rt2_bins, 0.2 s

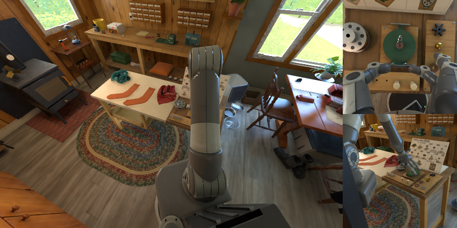R 585 -243 90, 32 -25 -91, -61 -79 1, 43, tips 0 -34 158, 30 95 176, 0 32 160, -30 95 176. Base. Camera 12 137 894, 59 -16 -79, -26 -97 0

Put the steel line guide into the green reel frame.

0 130 128 125 127 132 126 208 128 128 128 128 128 128 128 128 128 128 128 128 128 128 128
